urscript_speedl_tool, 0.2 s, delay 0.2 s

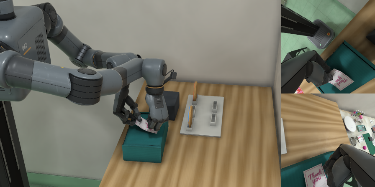R 10 878 1305, -31 89 33, 33 43 -84, 0, tips 23 43 81, 23 47 124, 6 44 75, -13 40 67. L -53 886 1355, 66 64 -39, 68 -73 -5, 0, tips 16 -39 123, 24 -50 125, 6 -53 124, -14 -43 56. Base. Camera 1781, -2 50 87, 100 4 0

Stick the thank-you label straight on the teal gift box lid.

speedl(in_tool([-0.001, 0.000, 0.074, 0.00, 0.00, 0.00]), a=5) # right
rq_move(255) # right
set_thumb([0.000, 0.000, 0.000]) # right
set_index([0.000, 0.000, 0.000]) # right
set_middle([0.000, 0.000, 0.000]) # right
set_ring([0.000, 0.000, 0.000]) # right
speedl(in_tool([0.003, -0.005, 0.001, 0.00, 0.00, 0.00]), a=5) # left
rq_move(255) # left
set_thumb([0.000, 0.000, 0.000]) # left
set_index([0.000, 0.000, 0.000]) # left
set_middle([0.000, 0.000, 0.000]) # left
set_ring([0.000, 0.000, 0.000]) # left
set_base([0.000, 0.000, 0.00])
